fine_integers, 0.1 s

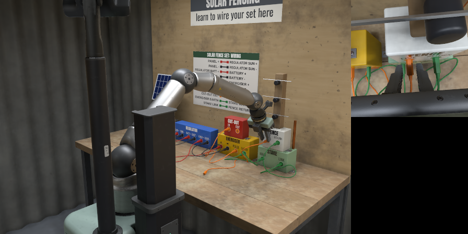R -59 -727 156, 0 -49 -87, -100 0 0, 25. Base. Camera -844 588 630, 71 -66 -24, -68 -73 -1
-5887,-72722,15618,19376,-19283,5017,2451,0,0,0

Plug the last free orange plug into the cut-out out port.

-5428,-70390,16932,18711,-19819,4843,2451,13,-2,-1
